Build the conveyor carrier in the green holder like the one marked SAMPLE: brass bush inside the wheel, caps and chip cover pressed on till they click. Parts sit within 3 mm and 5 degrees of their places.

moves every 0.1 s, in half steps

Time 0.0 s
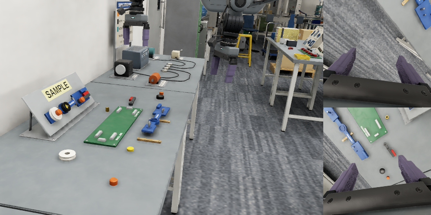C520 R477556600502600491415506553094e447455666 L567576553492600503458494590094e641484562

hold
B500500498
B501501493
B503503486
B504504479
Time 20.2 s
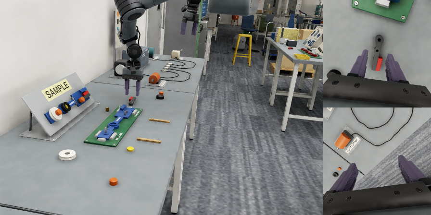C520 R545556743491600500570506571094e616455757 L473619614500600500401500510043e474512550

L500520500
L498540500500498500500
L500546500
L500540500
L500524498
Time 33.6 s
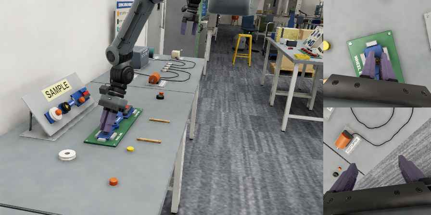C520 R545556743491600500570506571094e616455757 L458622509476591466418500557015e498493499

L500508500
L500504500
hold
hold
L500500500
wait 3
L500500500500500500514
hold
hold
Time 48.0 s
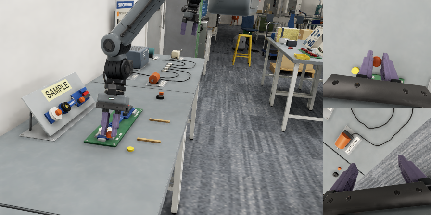C520 R545556743491600500570506571094e616456757 L468611477492592462402499518022e513484488

L475500587498534502500
L475500589498534502500
L475500589498534502500
L475500587496534501500
L476502583496532501500e467514522
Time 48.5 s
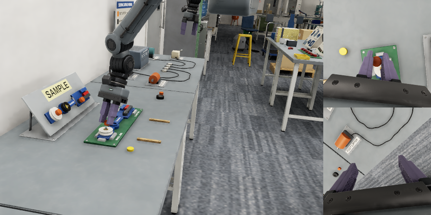C520 R545556743491600500570506571094e616456757 L461611502479591464413500549022e508487491

L483516560496522501500e465514524
L490526533498512502500e474516519
L498524512e483512513
L499514504500502500500
hold
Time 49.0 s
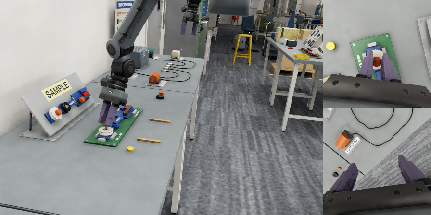C520 R545556743491600500570506571094e616456757 L459615509475590464418500557022e501491496

hold
hold
L500502498
L499506496
L498508498
L500508500
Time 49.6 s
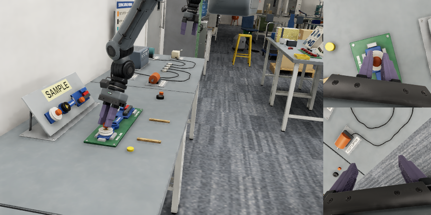C520 R545556743491600500570506571094e616456757 L458617508475590464418500557022e501491496

L500510500
L500512500
L502516500
L502518500
L504514501
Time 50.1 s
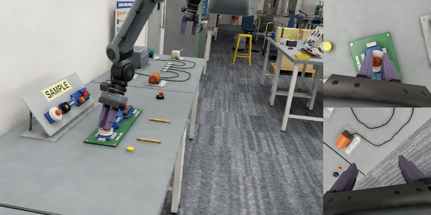C520 R545556743491600500570506571094e616456757 L458619508475590464418500557022e500493497

L504512501
L502506498
L502500498
hold
hold
L502500498500500500514
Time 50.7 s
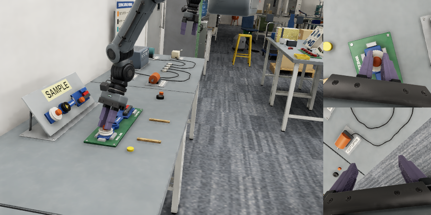C520 R545556744491600500570506571094e616456757 L458619508475590464418500557022e500493497

hold
hold
hold
L498496502
L498480502
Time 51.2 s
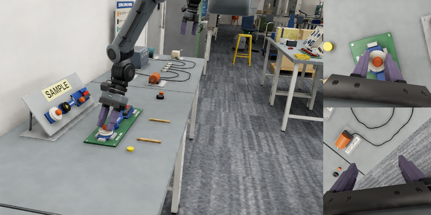C520 R545556743491600500570506571094e616456757 L459619508475590464418500557036e500492497

L503462507500502500500
L514460533500510498500
L524470566503516494500
L530484587503522494500
L533496596503526494511
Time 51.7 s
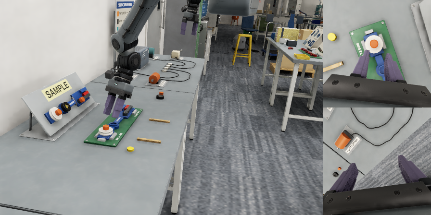C520 R545556743491600500570506571094e616456757 L463610521474591469425501566036e502490495

L537502597503526494500
L537502597503524494500e463516534
L537502597503526494500e460518539
L534500598503526496500e459524545
L537500597503526496500e460528549
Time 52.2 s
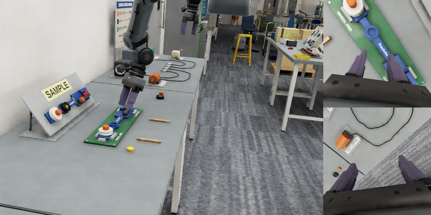C520 R545556743491600500570506571094e616455757 L473611548471593478444502583047e492495504

L537500597503526496500e459528555
L537502597503526496500
L537502597502526498500
L537500597502526498500
L537500597502526498500e463534587
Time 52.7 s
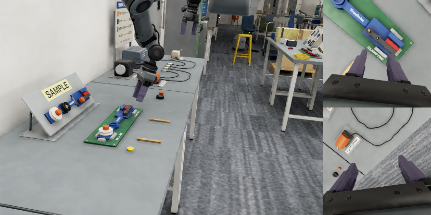C520 R545556743491600500570506571094e616455757 L483611572469594487465501594047e482504522

L535500596500526500500
L535500596500526500500
L537500597502526500500
L537500597502526500500
L537500597502526500500e489514610
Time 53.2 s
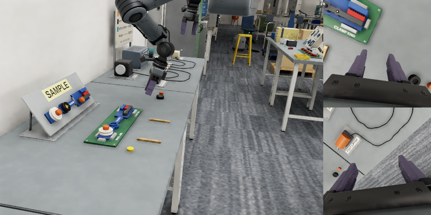C520 R545556743491600500570506571094e616455757 L493611599467594497490500599047e476514549

L537500597502526502500e489498622
L535500596501526504500e496490629
L537500595499526504500e506496617
L537498595500526502500e518502599
L537498597501526504500e521488604
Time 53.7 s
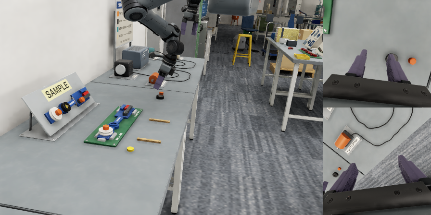C520 R545556744491600500570506571094e616455757 L504611629465593507518499598047e476514582

L535500596501526504500e528486601
L535500596501526504500e533496584
L530510587501524504500
L520520577501520504500
L503528549501512504500e521518518
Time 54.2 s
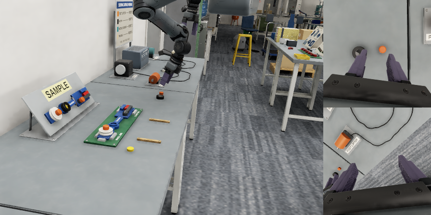C520 R545556744491600500570506571094e616455757 L512613655463592516540500592047e485513604

L492532521e509520498
L491522504
hold
hold
hold
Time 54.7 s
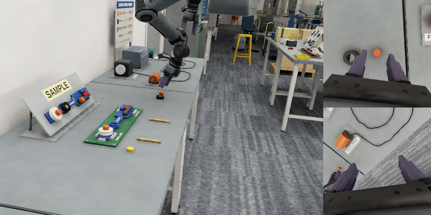C520 R545556744491600500570506571094e616456757 L511617658463591517541500591047e486516604

L498510502
L493522505
L488534508
L484542509
L486536508
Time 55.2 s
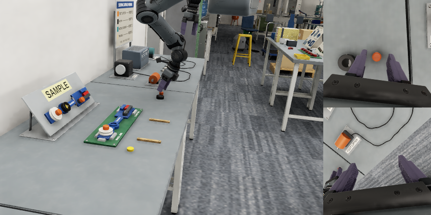C520 R545556743491600500570506571094e616456757 L508624659463591517541500591047e488518604

L491524504
L496512501
hold
hold
L500500500500500500460
L500500500500500500460
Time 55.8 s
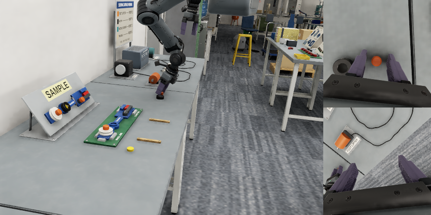C520 R545556743491600500570506571094e616456757 L507628660463591517541500591047e488519604

L500500500500500500460
L500500500500500500460
L500500500500500500473
hold
L500496500
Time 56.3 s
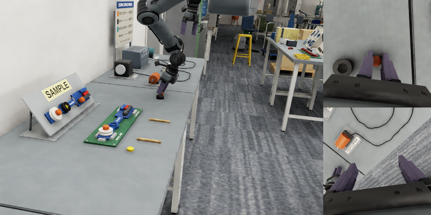C520 R545556743491600500570506571094e616456757 L507628660463591517541500591022e488519604

L500480500
L498460498
L496438491500498500500
L490426476498494498500
L480444447498486498500e466472465
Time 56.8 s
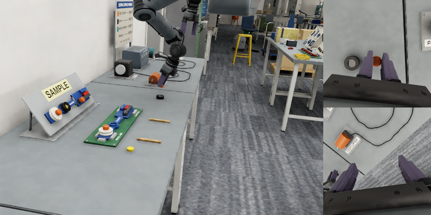C520 R545556744491600500570506571094e616456757 L506615657463592516540499592022e483514601

L470470421498480498500
L465490406498476498500
L464500401499474496500
L463502403498474498500
L463500403498474498500
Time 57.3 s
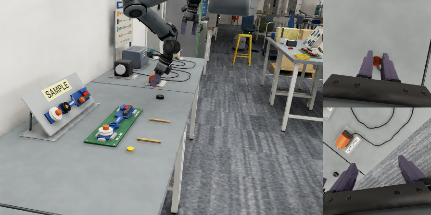C520 R545556743491600500570506571094e616456757 L497611632463593508518499598022e475511581

L465500404498474498500e480484421
L463500403498476500500e483480419
L463500405500476500500e488480412
L463502403500474500500e494480411
L465502404498474500500e499480410
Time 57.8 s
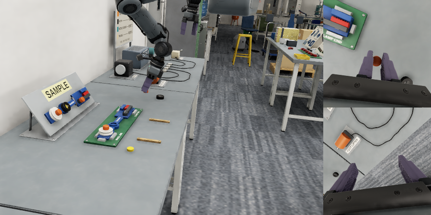C520 R545556743491600500570506571094e616456757 L487611605463593498493500600022e471506558

L465500404498476500500e505476409
L465500404500476502500
L463500403500474502500e526486393
L463500403500474502500e534486395
L465500404499476504500e534476409
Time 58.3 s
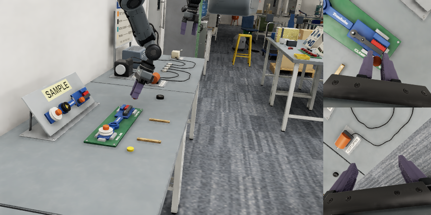C520 R545556743491600500570506571094e616456757 L477611578464593488469500595022e476500530

L463500405499476504500e541480412
L466504412499476504500e546490419
L479520439499484504500e531502455
L489534471500494502500e510508490
L495528493
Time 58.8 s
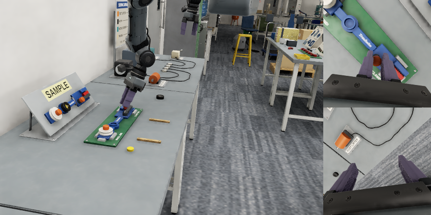C520 R545556743491600500570506571094e616456757 L470615559464591481454500589022e485499515

L500514500
L500506500
hold
hold
hold
L498500500
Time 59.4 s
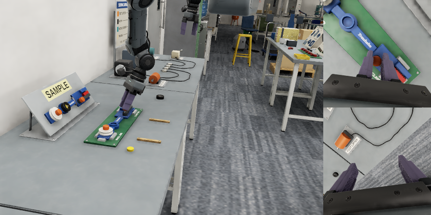C520 R545556743491600500570506571094e616455757 L469617559464591481454500589022e484499515

L498504500
L498506500
L500508500
L500510500
L500512502
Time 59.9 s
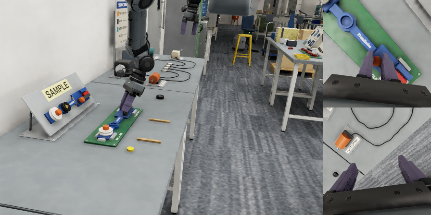C520 R545556743491600500570506571094e616455757 L469619559464591481454500589022e484500516

L502516502
L502518500
L502514500
hold
L502508500
L500502500
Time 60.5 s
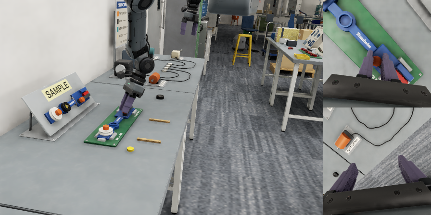C520 R545556743491600500570506571094e616456757 L469620559464591481454500589022e484501517

L500500500
hold
hold
L500500500500498500514
hold
hold
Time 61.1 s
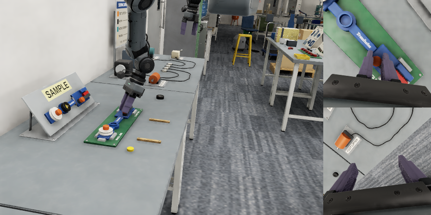C520 R545556743491600500570506571094e616455757 L469620559464591481453500588022e484501517

hold
hold
hold
L500490500
L500468498
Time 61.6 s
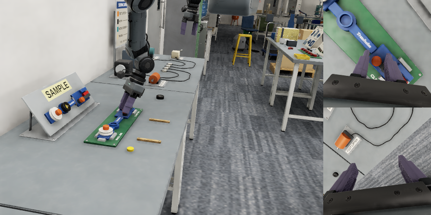C520 R545556744491600500570506571094e616455757 L469620559464591481453500588036e484501516

L505456483500494498500
L513458454503482496500
L517470430503472496512
L522488417503468496500
L522498415503466496500e542474453
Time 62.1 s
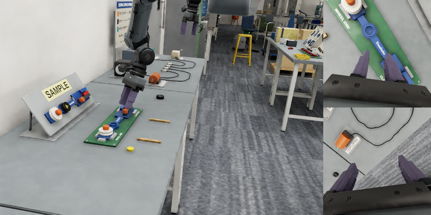C520 R545556743491600500570506571094e616456757 L472610547469592478440499580036e493494504

L523502413500464498500
L521500412500464500500
L523500411500464498500
L523500411498464498500
L523500413498464500500
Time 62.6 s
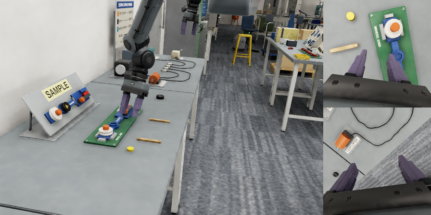C520 R545556743491600500570506571094e616455757 L479611520481593468414500552048e505488493

L522500415498464502500
L523500413496464501500
L520506414496466501500
L517516420496470501500
L512526435496478501500
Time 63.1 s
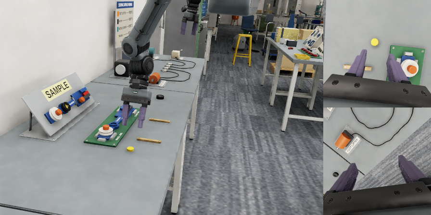C520 R545556743491600500570506571094e616455757 L485612496492592461402500521048e513485488

L504532460
L499528482
L499514494500500500500
hold
hold
